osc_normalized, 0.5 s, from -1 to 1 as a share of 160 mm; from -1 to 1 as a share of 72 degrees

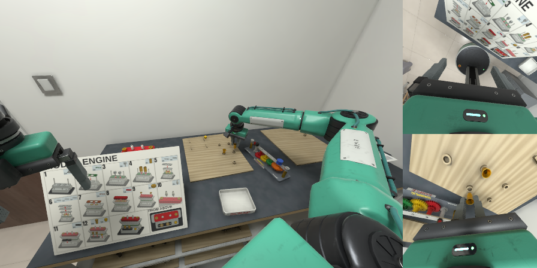R 556 -552 77, 8 -19 -98, 91 42 -1, 19. L 411 122 317, 0 0 -100, 0 -100 0, 110. Base. Head -32 33. Camera 130 -49 557, 71 -44 -55, -53 -85 0

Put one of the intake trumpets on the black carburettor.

[0.091, 0.376, 0.546, 0.003, -0.001, 0.062, 1.00, 0.000, 0.000, 0.000, 0.000, 0.000, 0.000, -1.00, 0.000, 0.000, 0.000, 0.000, 0.000]
